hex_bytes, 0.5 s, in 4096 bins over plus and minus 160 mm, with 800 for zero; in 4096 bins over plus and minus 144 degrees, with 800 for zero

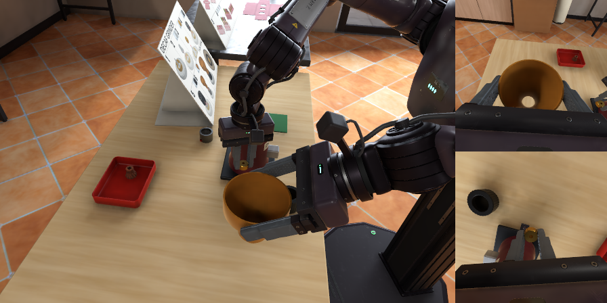R 48 515 541, 0 100 0, -97 0 -24, 21. L 47 358 294, -82 56 13, 15 0 99, 94. Base. Camera 641, 1 67 75, 100 -2 0

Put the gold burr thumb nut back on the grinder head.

3995D43CB7FA7FF661FEE801804800800800800327800800800
